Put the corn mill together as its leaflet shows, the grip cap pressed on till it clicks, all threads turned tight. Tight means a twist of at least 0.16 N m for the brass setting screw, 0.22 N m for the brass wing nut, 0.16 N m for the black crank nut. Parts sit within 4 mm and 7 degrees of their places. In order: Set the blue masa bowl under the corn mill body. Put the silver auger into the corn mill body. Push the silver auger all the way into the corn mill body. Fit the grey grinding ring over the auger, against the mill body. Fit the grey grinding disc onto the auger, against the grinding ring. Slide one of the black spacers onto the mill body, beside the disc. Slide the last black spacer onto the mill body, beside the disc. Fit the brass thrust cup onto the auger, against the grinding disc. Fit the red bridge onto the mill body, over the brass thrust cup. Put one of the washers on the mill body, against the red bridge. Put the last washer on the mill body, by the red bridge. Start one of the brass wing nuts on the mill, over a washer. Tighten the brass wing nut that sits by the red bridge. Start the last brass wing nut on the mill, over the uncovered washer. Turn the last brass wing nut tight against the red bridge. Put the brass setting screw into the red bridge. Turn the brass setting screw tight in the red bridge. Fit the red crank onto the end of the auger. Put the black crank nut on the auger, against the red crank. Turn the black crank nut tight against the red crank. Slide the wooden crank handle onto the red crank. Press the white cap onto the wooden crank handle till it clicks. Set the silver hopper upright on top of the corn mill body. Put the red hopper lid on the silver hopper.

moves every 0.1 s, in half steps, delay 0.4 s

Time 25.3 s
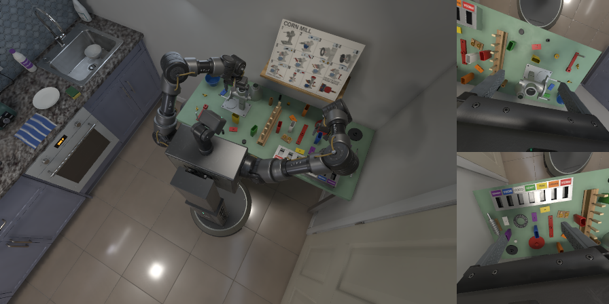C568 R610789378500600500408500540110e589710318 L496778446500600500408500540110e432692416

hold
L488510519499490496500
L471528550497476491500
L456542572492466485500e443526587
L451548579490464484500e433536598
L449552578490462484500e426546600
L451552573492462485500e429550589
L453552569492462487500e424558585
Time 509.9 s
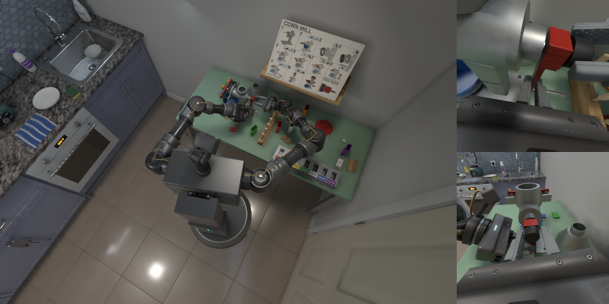C568 R526833471419531550547483587035e597791375 L522855475540556572588500452009e438784429

R500528500
R502518507
R506506513
R505488510
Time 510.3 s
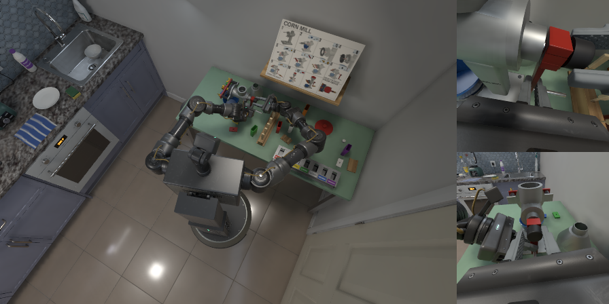C568 R526834470419530551548482586036e598791374 L522855475540556572588500452009e438784429

R501478503
R497472497
R497472497
R493482489
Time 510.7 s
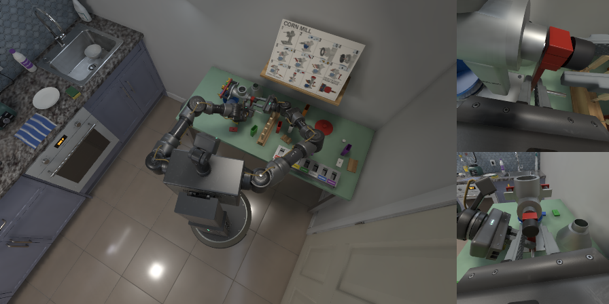C568 R527837472419531550547483587035e597793376 L522855475540556572588500452009e438784429

R490496484
R492512487
R497522495
R499530497
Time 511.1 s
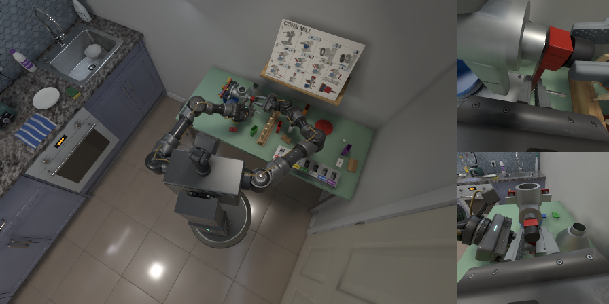C568 R526833471419531550547483587035e597791375 L522855475540556572588500452009e438784429

R500530500
R504518506
R506506513
R505488510
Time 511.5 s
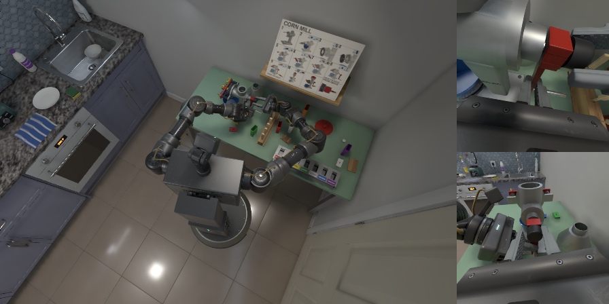C568 R526834470419530551548482586036e598792374 L522855475540556572588500452009e438784429

R499478504
R497472497
R497472497
R493482489
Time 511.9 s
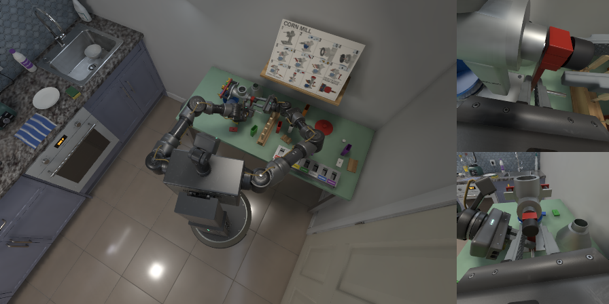C568 R527837472419531550547483587035e597794376 L522855475540556572588500452009e438784429

R490496484
R492512485
R497522495
R499530497
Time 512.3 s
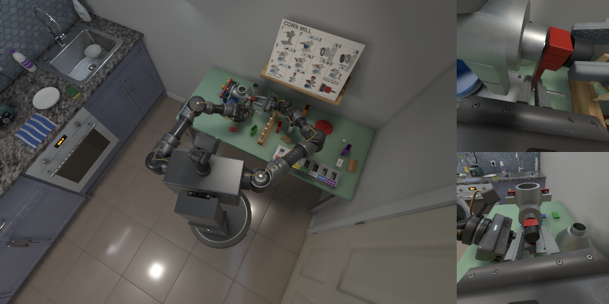C568 R526833471419531550547483587035e597791375 L522855475540556572588500452009e438784429

R500530500
R504518506
R506506513
R505488510
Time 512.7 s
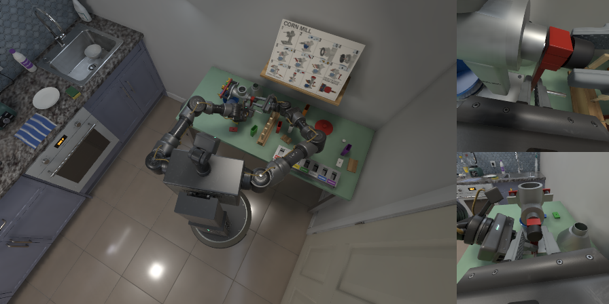C568 R526834470419530551548482586035e598792374 L522855475540556572588500452009e438784429

R499478504
R496472499
R497472497e505478497
R493482489
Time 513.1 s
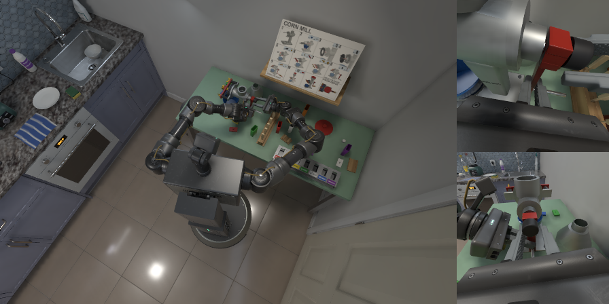C568 R527837472419531550547483587035e597794376 L522855475540556572588500452009e438784429

R491496482
R494512486
R497522495
R501530498
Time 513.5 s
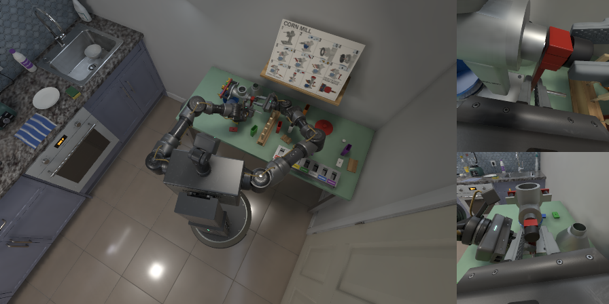C568 R526833472419531550547483587035e597791376 L522855475540556572588500452009e438784429

R500528500
R504520508
R506506513
R505488512
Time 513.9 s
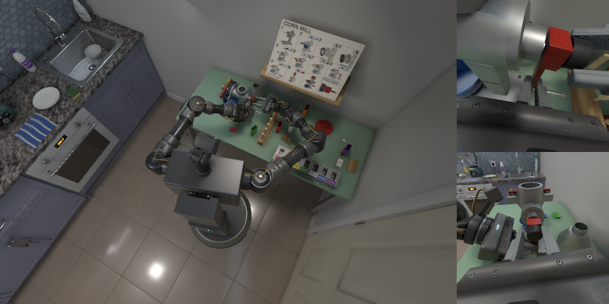C568 R526834470419530551548482586035e598791374 L522855475540556572588500452009e438784430

R499478502
R496472494
R494474492
R494484492
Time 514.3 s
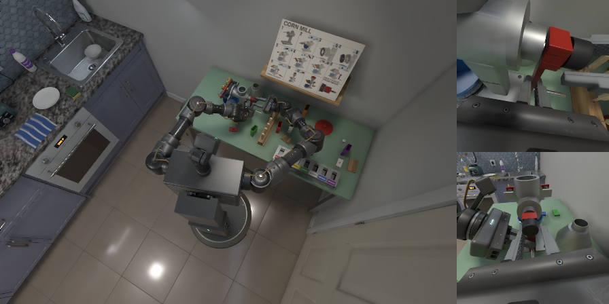C568 R527837472419531550547483587035e597793376 L522855475540556572588500452009e438784430

hold
hold
hold
R496500494
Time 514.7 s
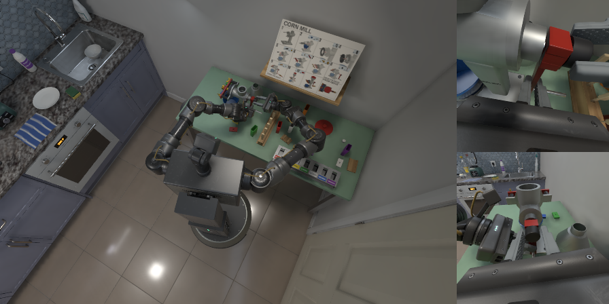C568 R526832471419531550547483587035e598791375 L522855475540556572588500452009e438784429

R493502489
R496512492
R499522497
R501530498
R500528500
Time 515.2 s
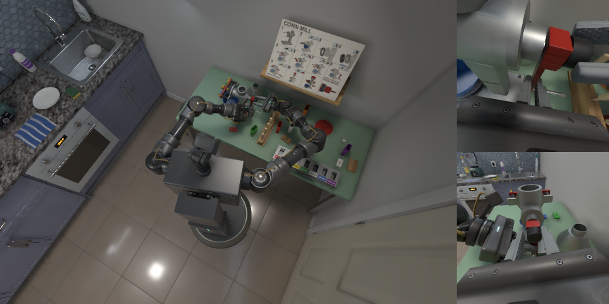C568 R526832470419531550547483587035e598790375 L522855475540556572588500452009e438784430

R504518506
R506504513
R505488512
R499480504
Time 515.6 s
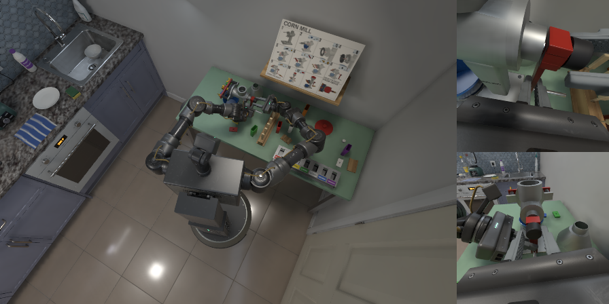C568 R526836471419530551547482586035e598792375 L522855475540556572588500452009e438784430

R498472499
R497470497
R493482489 L498498499
R490494484
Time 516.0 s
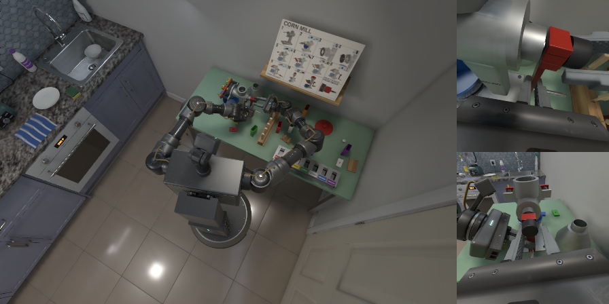C568 R527836472419531550547483587035e597793376 L522855475540556572588500452009e438784430

R494510487
R497520495
R499530497
R500530500
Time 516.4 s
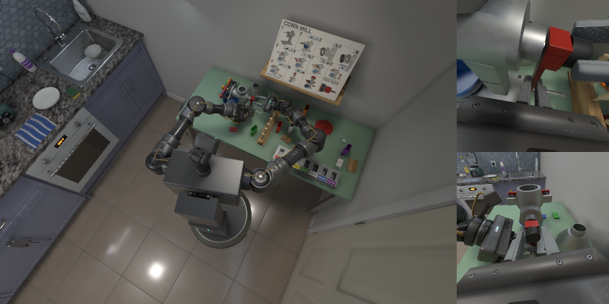C568 R526832471419531550547483587035e598790375 L522855475540556572588500452009e438784429

R504520508
R506508513
R503490511
R499478504
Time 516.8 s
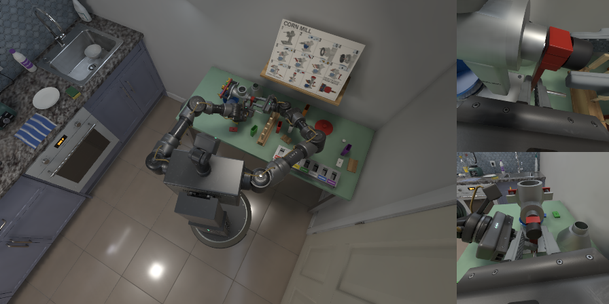C568 R526835470419530551548482586036e598792374 L522855475540556572588500452009e438784430

R495470496
R494472492
R494492494
R495510496
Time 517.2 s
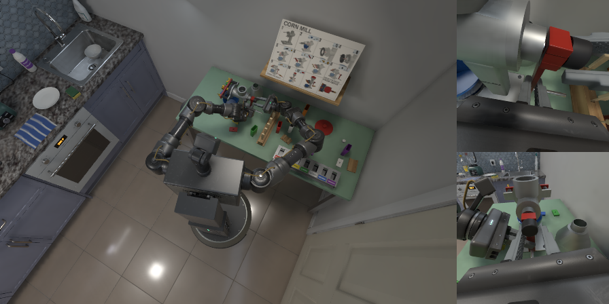C568 R527837472419531550547483587035e597793376 L522855475540556572588500452009e438784430

R498512499
hold
R498500499
R498500499500500500466
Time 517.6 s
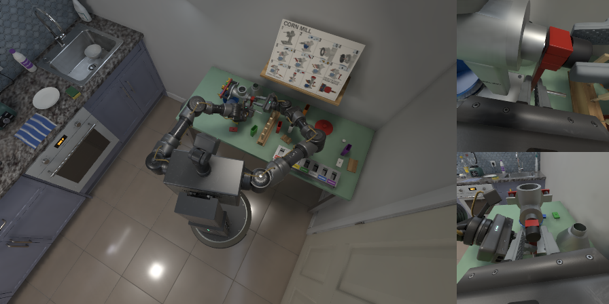C568 R526833471419531550547483587035e598791375 L522855475540556572588500452009e438784429

hold
hold
hold
hold
R498500499487500506500
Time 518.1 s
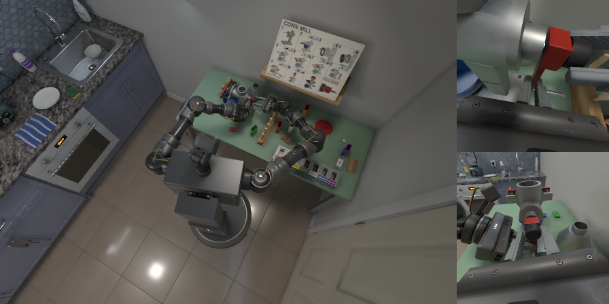C568 R526834471419531550547483587035e597792375 L522855475540556572588500452009e438784430

R498500499472500514500
R499500497465500518500
R499500497464500520500
R499500497462500519500
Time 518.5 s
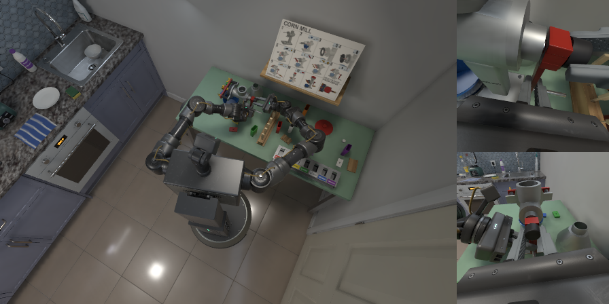C568 R526834471419531550547484587029e597792375 L522855475540556572588500452009e438784430

R498500499462500519500
R498500499462500519500
R498500499465500518500
R498498499477500513500
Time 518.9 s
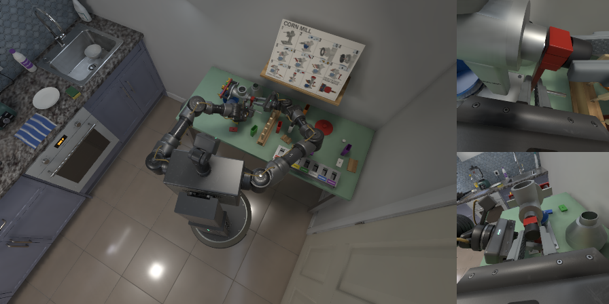C568 R526834471416531544548506588029e596793377 L522855475540556572588500452009e438784429

hold
hold
hold
hold
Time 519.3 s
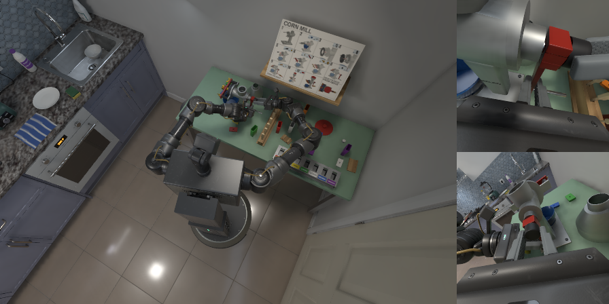C568 R526835471411529535545536582029e594795380 L522855475540557572588500452009e438784429

hold
R499496502
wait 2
R500496500485502508500
R498496499472502516500
R498496499464502520500
R498498499467500517500
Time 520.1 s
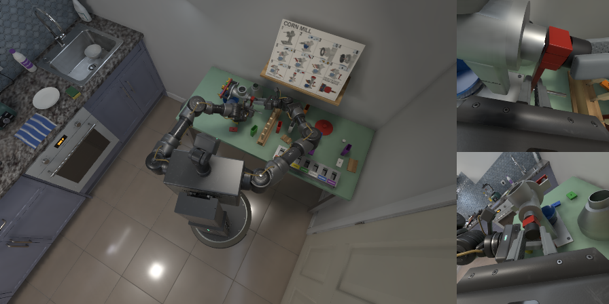C568 R526835471411529535544538581029e593795380 L522855475540557572588500452009e438784429

R498500499480500510500
R498502499490500505500
hold
hold
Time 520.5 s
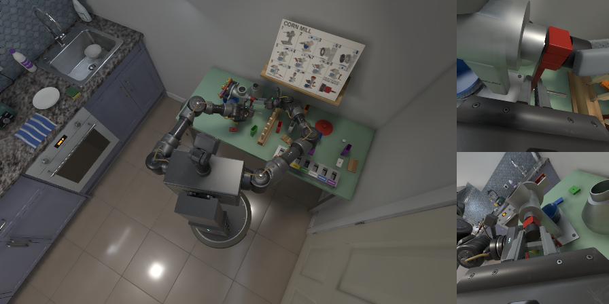C568 R526834471409526531541553574029e592797381 L522855475540557572588500452009e438784429

R498502499486500506500 L499498502501500498519
R498502499475500511511 L496496499
R498502499480500510500 L488484484
R503500499490500505500 L478470464
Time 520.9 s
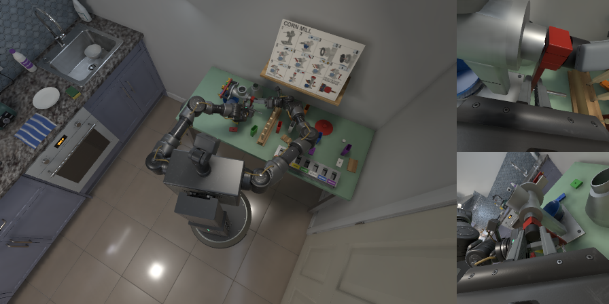C568 R526834471408525529538561570029e591798382 L522855475540557572588500452009e438784429

R523494493 L466458449
R550486482 L453450445
R568488459499500491500 L439448449
R568494434495498484500 L430446456e460454514
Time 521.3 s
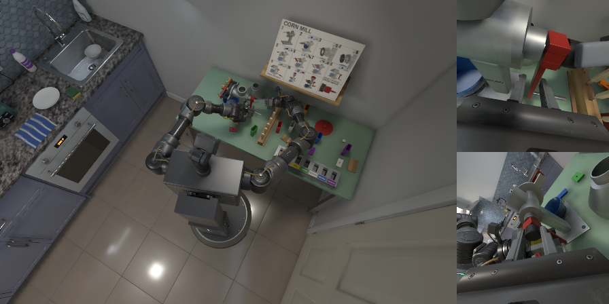C568 R526834471406522527534570562038e590799383 L520853473540556572588499452028e437783430

R559498414492498479500 L421446466
R546504403493498477500 L423450471e458444507
R538508397493498477500 L447470483e479460501
R532508395494496479500 L477488493
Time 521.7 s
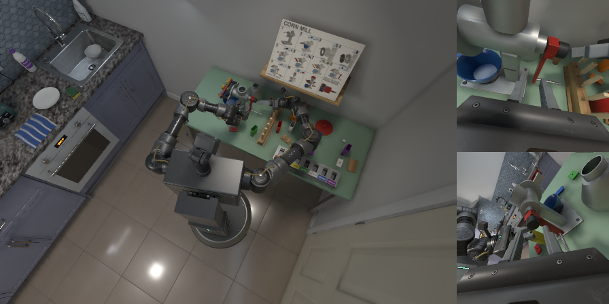C568 R536832465407526526537570561040e594796379 L510843463541556572588499452028e430777433

R530510394492496479500
R529512396493496477500
R526512393493496477500 L500500500
R524510392493496477500e526474420
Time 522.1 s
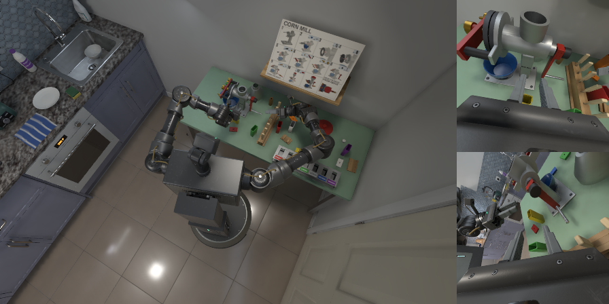C568 R545833446412541524547566558040e605786364 L497835458541556573588499452028e422767435

R522510392492496479500e521478421
R524510394492496479500
R524512392492496479500
R523512402494496479500
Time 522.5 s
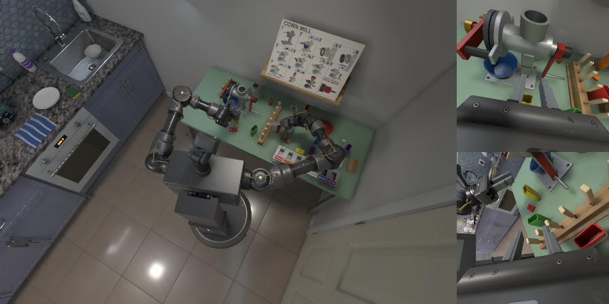C568 R550836424419555520555561556040e612780347 L497835458540556572588499452028e422766435

R514506437496498486500
R506502475
L499500502
hold
